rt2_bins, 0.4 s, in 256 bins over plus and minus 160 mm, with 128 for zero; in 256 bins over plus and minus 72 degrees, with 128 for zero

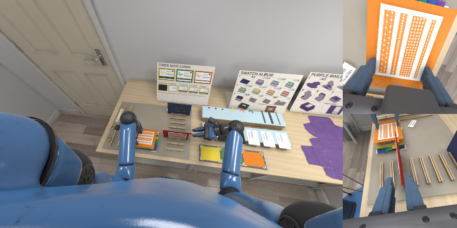R 433 -60 148, -4 82 -57, 100 7 4, 22. L 375 290 72, 0 0 -100, -100 -7 0, 87. Base. Head 11 57. Camera 99 14 843, 53 11 -84, 20 -98 0

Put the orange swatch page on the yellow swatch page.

0 127 143 117 128 128 128 195 128 128 125 128 128 128 65 128 128 128 128 128
